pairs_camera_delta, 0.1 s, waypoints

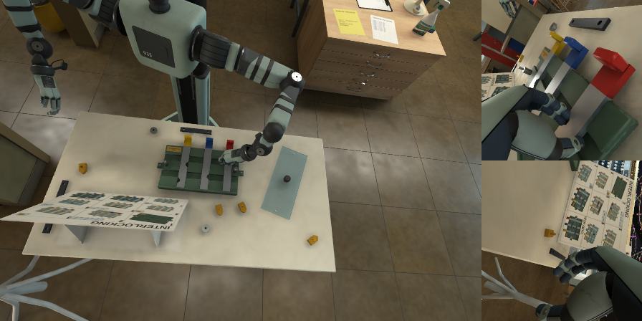R -708 -194 864, -57 68 46, 67 70 -22, 38, tips 13 14 104, 20 64 105, 5 65 105, -9 34 55. L -47 10 977, -18 48 86, 98 14 12, 24, tips 14 -22 105, 20 -58 105, 7 -59 106, -8 -36 47. Base. Camera 923, 13 -40 -91

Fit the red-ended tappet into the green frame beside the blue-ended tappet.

R: position x=+0 y=+0 z=+0 grip=+1 thumb thumb_x=+0 thumb_y=+0 thumb_z=+0 index index_x=+0 index_y=+0 index_z=+0 middle middle_x=+0 middle_y=+0 middle_z=+0 ring ring_x=+0 ring_y=+0 ring_z=-1 | L: position x=+5 y=-15 z=-36 rotation rx=-0.4 ry=+0.0 rz=+0.0 grip=+9 thumb thumb_x=+0 thumb_y=+6 thumb_z=-1 index index_x=+0 index_y=-6 index_z=+0 middle middle_x=-1 middle_y=-4 middle_z=-1 ring ring_x=+0 ring_y=+0 ring_z=+2 | base forward=+0 left=-1 turn_left=-0.1
